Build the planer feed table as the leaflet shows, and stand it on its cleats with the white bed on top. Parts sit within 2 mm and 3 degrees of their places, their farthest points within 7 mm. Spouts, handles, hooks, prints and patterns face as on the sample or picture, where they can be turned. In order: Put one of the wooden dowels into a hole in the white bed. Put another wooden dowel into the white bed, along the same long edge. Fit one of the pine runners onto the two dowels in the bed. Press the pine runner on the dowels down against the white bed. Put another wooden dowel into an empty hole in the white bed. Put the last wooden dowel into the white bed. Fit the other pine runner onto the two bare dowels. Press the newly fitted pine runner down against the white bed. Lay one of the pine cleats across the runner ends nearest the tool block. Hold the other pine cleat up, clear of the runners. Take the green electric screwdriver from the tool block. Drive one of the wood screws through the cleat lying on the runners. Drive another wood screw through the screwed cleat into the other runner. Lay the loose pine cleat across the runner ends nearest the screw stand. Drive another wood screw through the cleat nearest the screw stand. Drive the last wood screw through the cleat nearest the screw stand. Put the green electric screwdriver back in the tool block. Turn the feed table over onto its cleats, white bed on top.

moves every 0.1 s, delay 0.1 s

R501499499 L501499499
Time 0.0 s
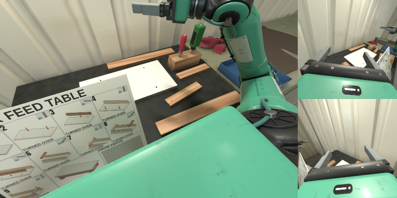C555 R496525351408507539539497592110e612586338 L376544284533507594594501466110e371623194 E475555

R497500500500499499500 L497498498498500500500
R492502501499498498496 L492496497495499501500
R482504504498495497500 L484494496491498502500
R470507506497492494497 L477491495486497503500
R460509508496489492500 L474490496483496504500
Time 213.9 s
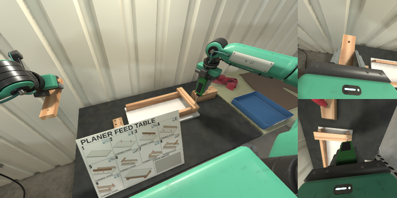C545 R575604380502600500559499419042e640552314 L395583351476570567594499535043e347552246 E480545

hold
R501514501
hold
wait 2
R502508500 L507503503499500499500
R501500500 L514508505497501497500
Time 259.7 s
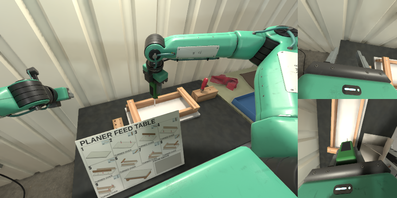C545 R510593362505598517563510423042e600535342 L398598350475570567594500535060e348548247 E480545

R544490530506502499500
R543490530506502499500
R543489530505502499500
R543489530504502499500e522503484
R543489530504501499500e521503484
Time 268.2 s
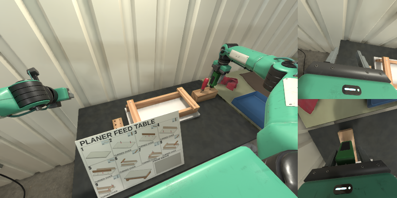C545 R619624426499600500532500405064e619557333 L398598350475570567594500535060e348548247 E480545

R499461497500500499500
R496457497
R489460496501500499496
R476471492501499500500
R463482488501499501494
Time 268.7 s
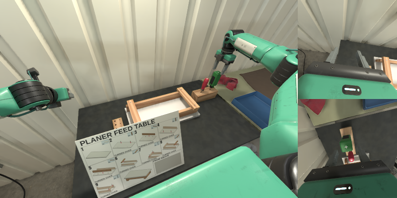C545 R616605425501600501532501405060e621551331 L398598350475570567594500535060e348548247 E480545

R454493487501499503500
R449502486500499504500
R446509486499499505500e497501502
R446513486499498506495e495500504
R447515487499498507500
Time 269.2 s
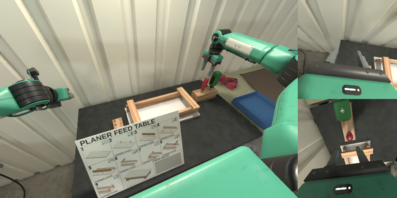C545 R590605418495600501534503406051e624549329 L398598351475570567594500535060e348548247 E480545

R448516487499498508497
R449519487498499509500
R449520488497499509500
R449520488497498510500
R450520488497499510497
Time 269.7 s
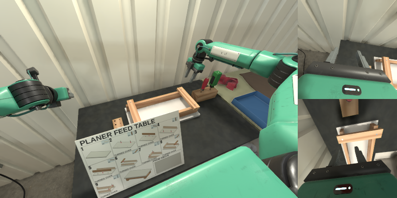C545 R562616412480598497536504407048e621553332 L398598350475570567594500535060e348548247 E480545

R450520488496499510500
R449521488496499511500
R450520488496500511500e481511514
R450520488495500511500e480513512
R449518488494500512500e477518514
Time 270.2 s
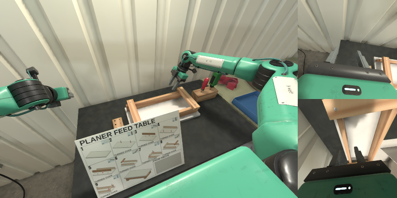C545 R534627406461592489537504407045e613559338 L398597350475570567594500535060e348547247 E480545

R450518487494501512500
R456516489494501510500
R464511491495501508500
R477507494497501506500
R488503496
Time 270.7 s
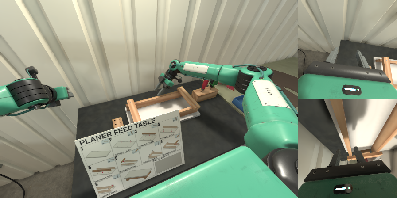C545 R511635400445581480535500406045e603567343 L398597350475570567594500535060e348547247 E480545

R496500498500500502500
R499499498
R500499499500500500500
hold
hold
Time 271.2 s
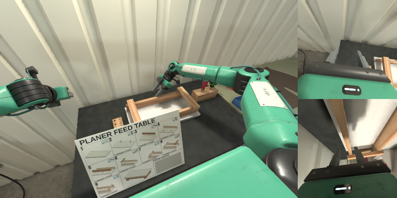C545 R509636400443580479535500406045e601569344 L398597350475570567594500535060e348547247 E480545

Re498512499
Re499522497
Re498525497
Re497527496
Re495528496
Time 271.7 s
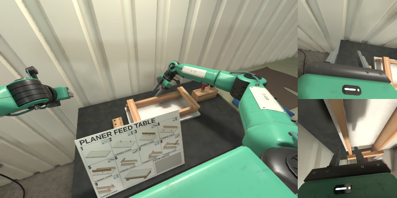C545 R509636400444580479535500406045e602576342 L398597350475570567594500535060e348547247 E480545

Re493527496
R499499498e492526496
Re491527495
Re489528495
Re487527495
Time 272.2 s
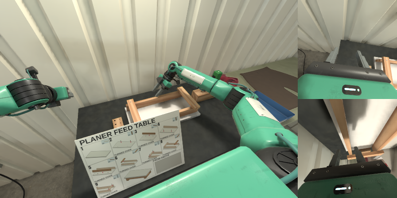C545 R509636400443580479535500406045e600590339 L398597350475570567594500535060e348547247 E480545

Re485527495
Re483527495
R499500498e481526495
Re479525495
Re476524495
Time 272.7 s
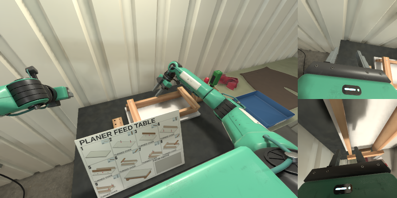C545 R509636400443580479535500406045e594605335 L398597350475570567594500535060e348547247 E480545

Re477521495
R500498499500500500500
hold
hold
hold
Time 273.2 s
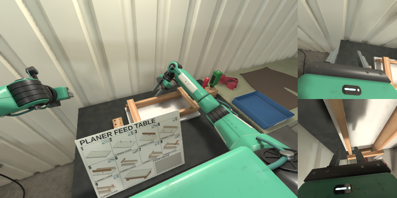C545 R509636400443580479535500406045e587613332 L398597350475570567594500535060e348547247 E480545

hold
R501504498500499500494
R502510498500499499491
R502517499
R502521499
R502524499
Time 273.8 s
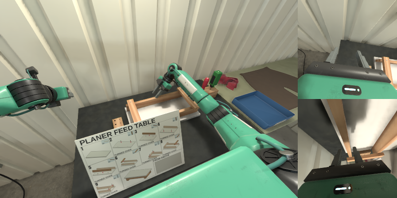C545 R510640400444580479536500407036e587614332 L398597350475570567594500535060e348547247 E480545

R501523499
R500516499e494507497
R501509498
hold
R500499499
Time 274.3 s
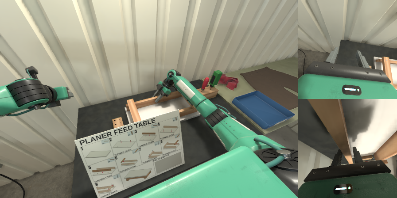C545 R510650400444580479535500406036e586618330 L398597350475570567594500535060e348547247 E480545

R500498500501500500464
hold
hold
R500499499
hold
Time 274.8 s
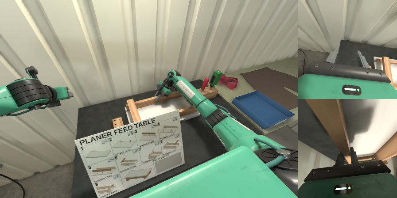C545 R510651400444580479535500406019e586618330 L398597350475570567594500535060e348547247 E480545

hold
hold
hold
R501500500
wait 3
R501494499502500501500
R502488498506500502500
R502476496511500504500
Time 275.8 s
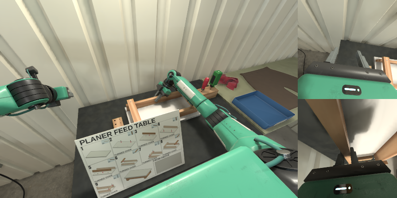C545 R510650399444580480535501406019e586618329 L398597350475570567594500535060e348547246 E480545

R502465496516500506500
R500462498517499507500
R500462502516499506500
R498463507516499506500
R497466509515499506500
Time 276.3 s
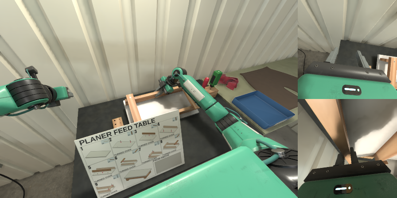C545 R510635400435576503533532411019e596619324 L398596350475570567594500535060e348547246 E480545

R496469511513500505500e496501501
R495470513513500505500e494502502
R494472514514500505500e494500503
R495473514514500505500e494499503
R495474514513501505500e494500503
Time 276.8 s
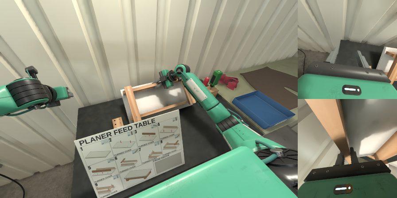C545 R507622407427564523529560426019e597620322 L398597350475570567594500535060e348547246 E480545

R494476513513501504500e494501503
R495478512513500504500e494502502
R496479510514500505500e494503500
R498481506514500505500e496505497
R499483503514501505500e497507494
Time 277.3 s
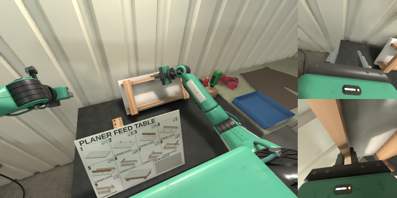C545 R504614415421546540521582446019e595623320 L398597350475570567594500535060e348547246 E480545

R500485498514500505500e499509491
R501487494514500505500e501511488
R503490488515500505500e503513483
R505492483516500505500e505515478
R507495477516500506500e507517473
